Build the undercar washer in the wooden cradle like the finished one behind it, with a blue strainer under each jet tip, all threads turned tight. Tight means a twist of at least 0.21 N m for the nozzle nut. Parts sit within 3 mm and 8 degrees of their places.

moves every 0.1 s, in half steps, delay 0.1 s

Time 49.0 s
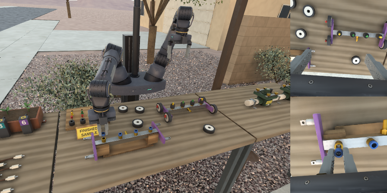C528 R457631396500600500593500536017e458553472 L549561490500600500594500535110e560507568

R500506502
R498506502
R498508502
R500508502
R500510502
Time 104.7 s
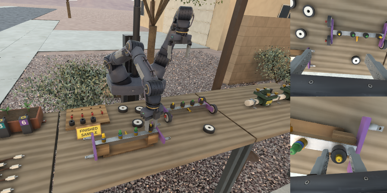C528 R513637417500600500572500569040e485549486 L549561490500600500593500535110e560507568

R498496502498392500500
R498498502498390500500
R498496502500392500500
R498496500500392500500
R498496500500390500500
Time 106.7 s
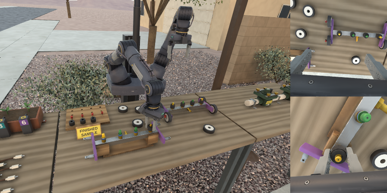C528 R513637418500600500422500562031e476548481 L549561490500600500594500535110e560507568

R500498502500608500500
R500498502500610500500e527514506
R500498500500612500500
R500498500500610500500
R500498500500612500500
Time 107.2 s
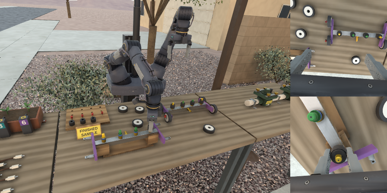C528 R513637418500600500513500599031e481548484 L549561490500600500594500535110e560507568

R498498502500612500500
R498498502500610500500
R498498500500610500500e525518506
R500496500500612500500
R500496500500610500500
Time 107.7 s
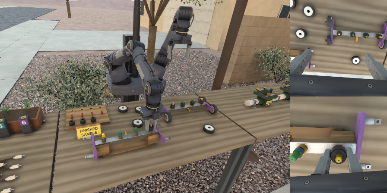C528 R513637418500600500593500538031e487549487 L549561490500600500594500535110e560507567

R498498500500610500500
R498498502500610500500
R498498502500610500500
R498496502500610500500e523524503
R498496502500612500500
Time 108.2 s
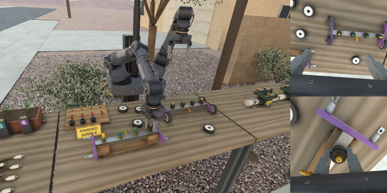C528 R513637418500600500579500439031e491551489 L550561490500600500593500535110e560507568

R498496502500612500500
R498496502500602500500
R498496502500562500500
R498496502500524500500
hold
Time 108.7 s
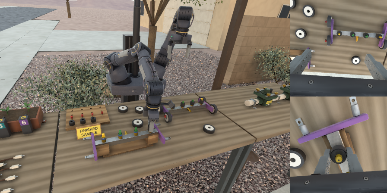C528 R513638418500600500510500401031e495554491 L550561490500600500594500535110e560507568

hold
hold
hold
hold
R496496503
hold
hold
R496496503500500500510
R496496503500500500509
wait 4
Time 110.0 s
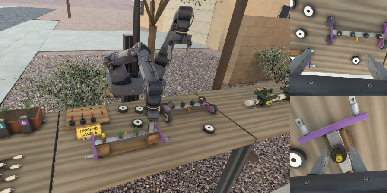C528 R513637418500600500510500401041e495553491 L549561490500600500594500535110e560507568

R500498500500492500500
R500498500500454500500
R498496502500412500500
R498496502500394498500e491502491
R500496502500392498500
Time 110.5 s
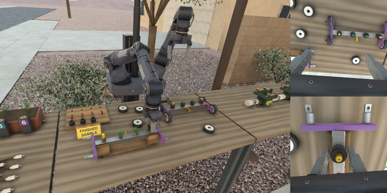C528 R513638418500600500553500415040e493553490 L549561490500600500594500535110e560507568

R500496502500392500500
R498496502500390500500
R498496502500388500500
R498496502500388500500
R498496500500388500500
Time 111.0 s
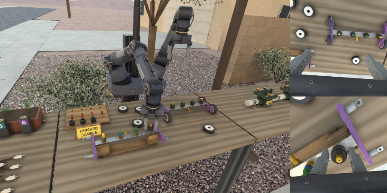C528 R513637418500600500600500503040e489550488 L549561490500600500594500535110e560507568

R498498500500392500500e490510487
R500496502500392500500
R500496502500390500500
R498496502500390498500
R498498502500388498500
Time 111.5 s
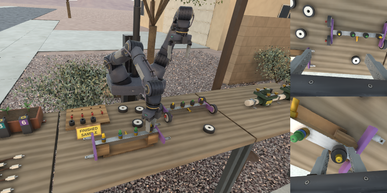C528 R513637418500600500548500587040e484549485 L550561490500600500594500535110e560507568

R498496502500390500500
R500496502500390500500
R498496500500390500500e490512489
R498496500498390500500
R498498502500388500500
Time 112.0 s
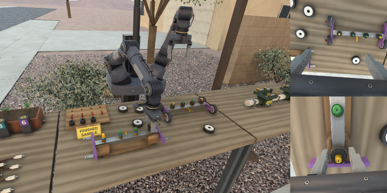C528 R513637417500600500448500585040e479548482 L549561490500600500594500535110e560507568

R498498502500398500500
R500496502500436498500
R500496502500478498500
hold
R498496502500500500460
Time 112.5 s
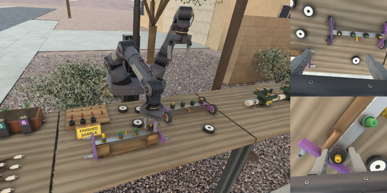C528 R513638418500600500409500541040e475548481 L549561490500600500594500535110e560507568

hold
hold
hold
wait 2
R498498502500508500500
R498498502500548500500
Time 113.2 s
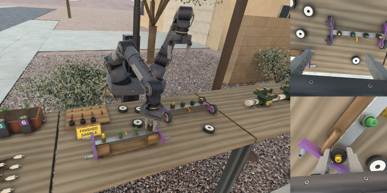C528 R513637418500600500409500541031e475548481 L549561490500600500593500535110e560507568

R498498502500588500500
R498498502500606502500
R498498502500610502500
R498498502500612500500e527514506
R498498500500610500500
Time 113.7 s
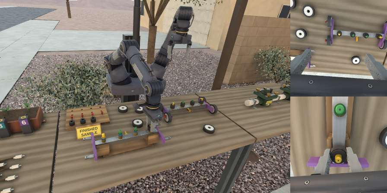C528 R513638418500600500462500593031e479548483 L549561490500600500594500535110e560507568

R498498500500610502500
R498498500500610500500
R498498500500608500500
R498498500500610500500
R498498500500610500500
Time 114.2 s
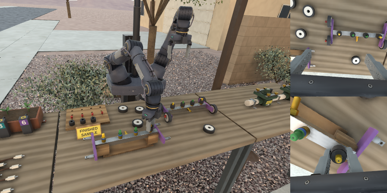C528 R513638418500600500562500579031e484549485 L550561490500600500594500535110e560507568

R498498500500610500500e527522506
R498498500500610500500
R498498500500610500500
R498498500500610500500
R498498500500610500500
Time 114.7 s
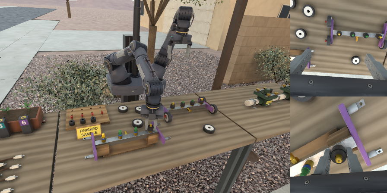C528 R513638418500600500599500486031e490551488 L550561490500600500593500535110e560507567

R498498500500610500500
R498498500500610500500
R498498500500612500500e521524503
R498498500500602500500
R498498500500564500500
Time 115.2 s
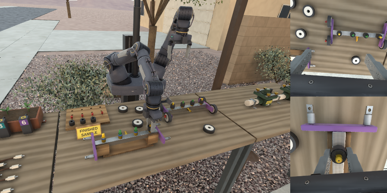C528 R513638418500600500538500407031e494553490 L550561490500600500594500535110e560507567

R496498501500522500500
hold
hold
R498496500500500500510
R498496500500500500509
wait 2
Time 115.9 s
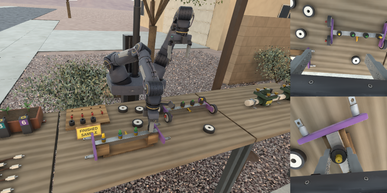C528 R513638418500600500510500400031e495554491 L550561490500600500593500535110e560507568

R498498502
hold
R498496502500474500500
R498496502500430500500
R498496502500400500500
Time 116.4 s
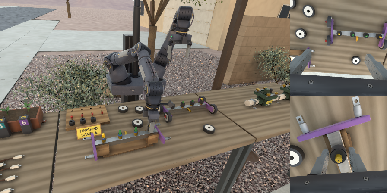C528 R513638418500600500524500403040e495554490 L550561490500600500594500535110e560507568

R498496502500390498500
R498496502500388498500e488504490
R498496502500390500500
R498498502500392500500
R500496500500390500500
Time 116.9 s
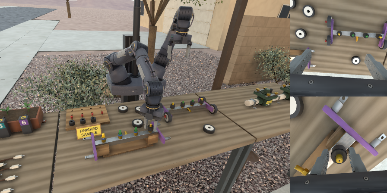C528 R513638418500600500596500472040e491551489 L550561490500600500593500535110e560507568

R498496500498390500500
R498496502500392500500
R498496502500390500500
R498496502500390500500e490508487
R500498502500388500500
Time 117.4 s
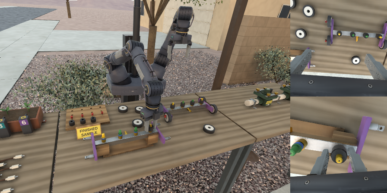C528 R513638418500600500573500568040e485549486 L549561490500600500594500535110e560507568

R500498502500388500500
R498496500500390500500
R498496502500390500500
R498496502500388498500
R498496502500388498500
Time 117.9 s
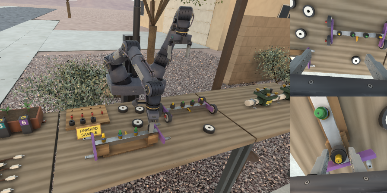C528 R513638418500600500477500597040e480548483 L549561490500600500594500535110e560507568

R500496502500390500500e490512487
R500498502500392500500
R500498502500416500500
R498496500498458500500
hold
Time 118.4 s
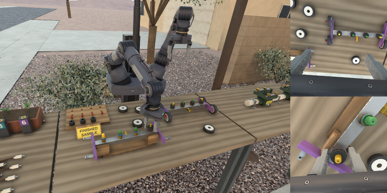C528 R513638418500600501409500542040e476549481 L549561490500600500593500535110e560507568

hold
R498496502500502500460
hold
hold
hold
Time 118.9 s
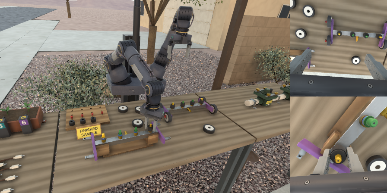C528 R513638418500600500409500541032e475548481 L549561490500600500593500535110e560507568

hold
hold
R498498502500524500500
R498498502500570500500
R498498502500600500500
R498498502500608500500
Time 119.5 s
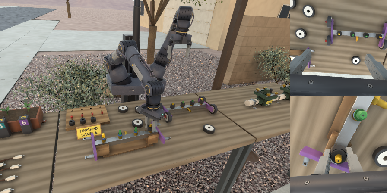C528 R513638418500600500428500570031e476548481 L549561490500600500593500535110e560507568

R500498502500610500500e527516506
R500498502500610500500
R500498502500608500500
R500498500500608500500
R500498500500610500500
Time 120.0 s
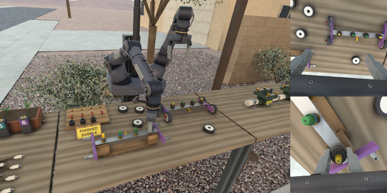C528 R513638418500600500523500597031e482548484 L549561490500600500594500535110e560507568

R500498500500612500500
R498498500500610500500e525518508
R498498500498608500500
R498498500500610500500
R498498500500610500500
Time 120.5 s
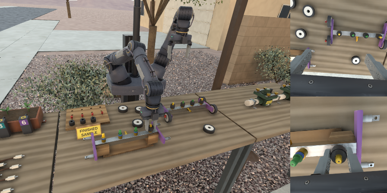C528 R513638418500600500596500528031e487550487 L550561490500600500593500535110e560507567

R498498500500612500500
R498498500500610500500
R498498500500612500500
R498498500500612500500e523524505
R498498500500610502500
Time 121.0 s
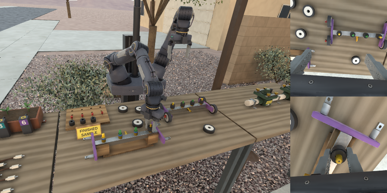C528 R513638418501600500572500431031e491552489 L550561490500600500593500535110e560507568

R496498501500610502500
R496498503500586500500
R496498503500542500500
hold
hold
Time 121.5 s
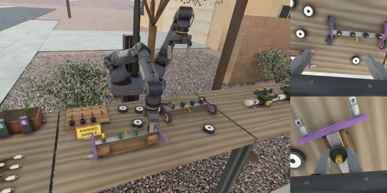C528 R513638418501600500510500401031e495554491 L550561490500600500593500535110e560507568

R496498503500500502510
R496498503500500502509
hold
hold
hold
R500496500
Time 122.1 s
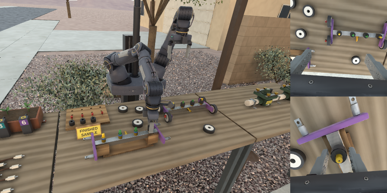C528 R513638418500600500510500400041e495554491 L550561490500600500594500535110e560507568

R500496500500492500500
R498496502500454500500
R498496502500412498500
R500496502500394498500e490504487
R500496502500390500500
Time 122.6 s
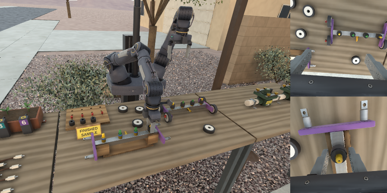C528 R513638418500600500543500410040e493553490 L550561490500600500594500535110e560507568

R500496502500390500500
R498496500500392500500
R498496500500390500500
R498496502500390500500
R498496502500392500500e490506489
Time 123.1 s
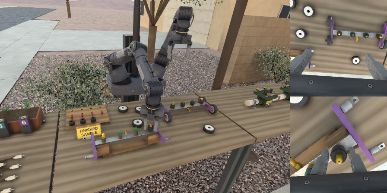C528 R513638418500600500600500493040e489551488 L549561490500600500594500535110e560507568

R498498502500388500500
R498498502500388500500
R498496502500388500500
R500496502500392500500
R500496502500392500500
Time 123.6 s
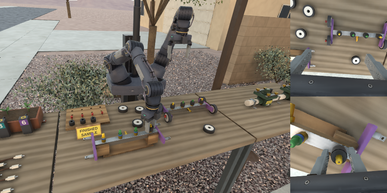C528 R513638418500600500556500583040e484549485 L549561490500600500593500535110e560507568

R498496500500390498500
R498496500500390498500
R498496502500390500500e490512489
R500496502498390500500
R500498502498390500500
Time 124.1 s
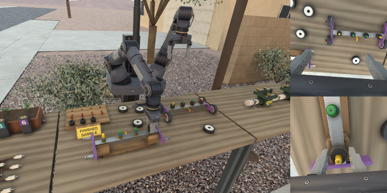C528 R513638418500600501457500590040e479548482 L549561490500600500593500535110e560507568

R498498502500396500500
R498496502500436500500
hold
R500496502500498500500
R498496502500500500460
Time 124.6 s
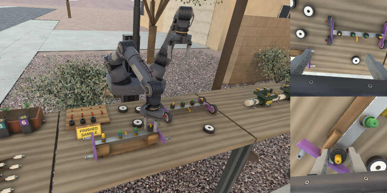C528 R513638418500600500409500541040e475548481 L549561490500600500594500535110e560507568

R498498502
hold
hold
R498496502
hold
R498496502500508500500
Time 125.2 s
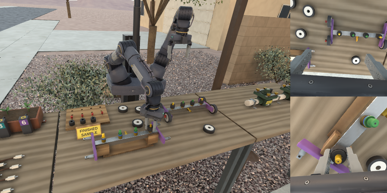C528 R513638418500600500409500541031e475548481 L549561490500600500594500535110e560507568

R498496502500548500500
R498496502500588500500
R498496502500604500500
R498496502500610500500e527514506
R498496502500610500500
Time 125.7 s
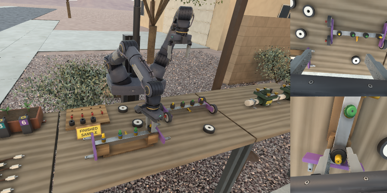C528 R513638418500600500444500583031e478548482 L549561490500600500593500535110e560507568

R498496502500610500500
R500496502500610500500
R500496502500610500500
R498496502500610500500
R498496500500608500500
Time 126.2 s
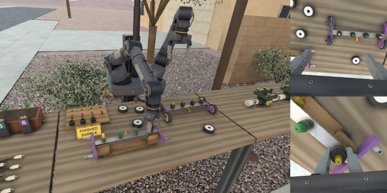C528 R513639418500600500544500590031e483549485 L549561490500600500594500535110e560507568

R498496500500598500500e525520505
R498496500500584500500
R498496500500564500500
R498496500500550500500
R498496502500536500500
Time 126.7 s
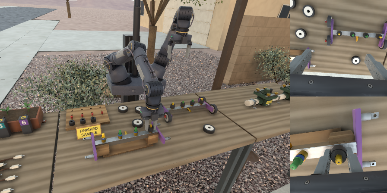C528 R513639418500600500596500527031e488550487 L550561490500600500593500535110e560507568

R498496502500526500500
R498496502500522500500
R498496502500522500500
R498496502500522500500
R498496502500522500500
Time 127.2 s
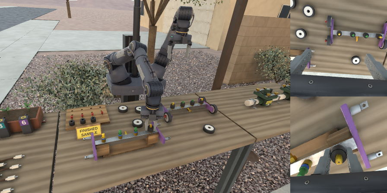C528 R513639418500600500600500500031e489551488 L550561490500600500594500535110e560507568

R498496502500522500500
R498496502500522500500
R498496502500522500500
R498496502500522500500
R498496502500522500500
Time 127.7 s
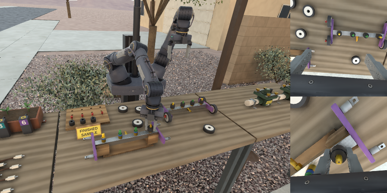C528 R513639418500600500598500479031e490551488 L550561490500600500594500535110e560507568

R498496502500522500500
R498496502500522500500
R498496502500522500500
R498496500500518500500
R498496500500512500500
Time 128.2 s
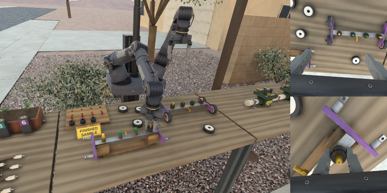C528 R513639418500600500592500460031e491551488 L550561490500600500593500535110e560507568

R498496500500510500500
R498496502500508500500
R498496502500508500500
R498496502500508500500
R498496502498514500500
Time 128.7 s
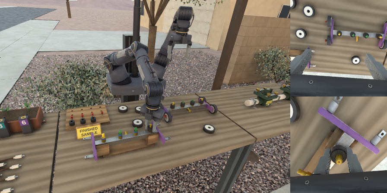C528 R513639418500600501588500452030e491552488 L550561490500600500594500535110e560507568

R498496502500520500500
R498496502500518500500
R498496502500494500500
hold
hold
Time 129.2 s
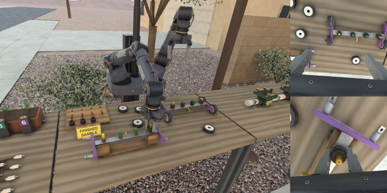C528 R513639418500600500584500446030e491552489 L550561490500600500594500535110e560507568

hold
hold
R498496502500498500512
hold
hold
hold
